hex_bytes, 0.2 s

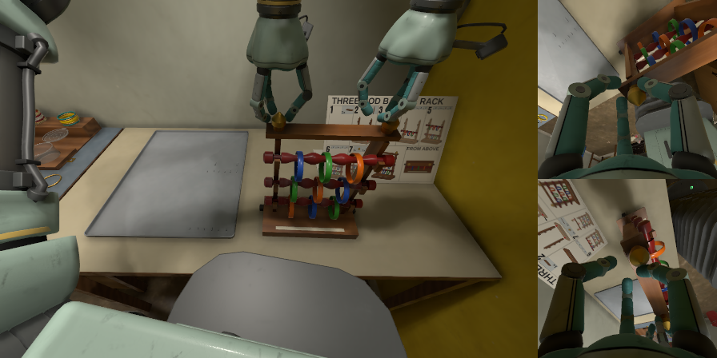R 221 191 344, 0 100 0, -82 0 -57, 31, tips 0 -26 147, 11 18 142, -22 12 147. L 13 197 346, 0 100 0, 100 0 -9, 28, tips 0 25 147, 21 -7 145, -11 -16 143. Base. Head 10 48. Camera 553, 0 75 67, 100 0 0

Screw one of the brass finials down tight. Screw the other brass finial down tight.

8038047FE800800800ADB8008008008407F880B8008008007FB7FF7FE800800800C3D8008008008067ED8017C6819812800800800800800
